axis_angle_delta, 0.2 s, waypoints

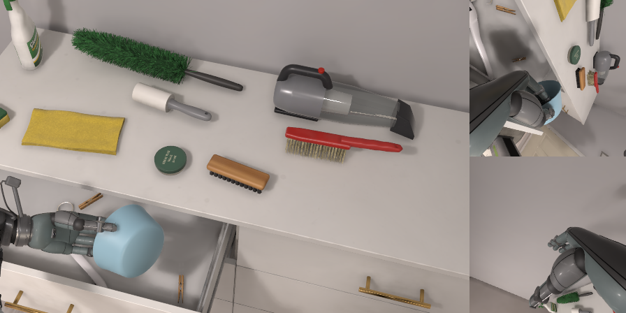R 695 93 732, 17 98 4, 98 -17 -5, 114, tips 18 -13 147, 25 124 148, 5 125 149, -15 125 145, -33 123 122. L 426 645 72, 11 -99 8, -56 0 83, 0, tips 18 -48 146, 23 -66 148, 6 -60 149, -15 -60 145, -33 -69 130. Camera -72 279 1062, 60 13 -79, 25 -97 3

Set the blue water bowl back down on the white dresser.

right position: 0.0 0.0 0.0
left position: -0.5 -2.5 1.6; rotation: 0.77 -0.48 -0.41 12.2; thumb: -0.6 -2.7 -1.3; index: 0.0 1.8 -0.8; middle: 0.0 1.2 -0.7; ring: 0.0 0.0 0.0; little: -0.1 0.0 0.0
